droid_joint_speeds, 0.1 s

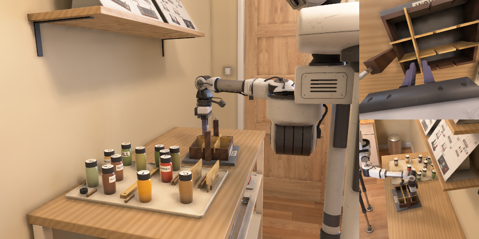R joints 89 101 -91 71 -79 93 -23, 612 -495 98, 0 0 -100, -8 100 0, 18. Torso joints 624. Base. Camera 249 817 422, 34 -92 -19, -94 -34 -4

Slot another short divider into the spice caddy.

[0.30, 0.03, 0.05, 0.28, 0.03, 0.00, -0.01, 0.84, 0.001, 0.000, 0.000, 0.00]
